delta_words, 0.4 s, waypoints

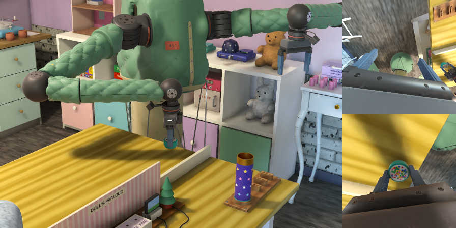R 8 814 1831, 1 100 0, 8 0 100, 53. L 476 534 1877, 0 100 0, -92 0 -39, 110. Base. Camera 873, 0 36 93, 100 -1 0

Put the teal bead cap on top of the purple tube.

R right 74 up 69 near 112 tipaway 0 close 2 L right 1 down 1 near 1 B500500500
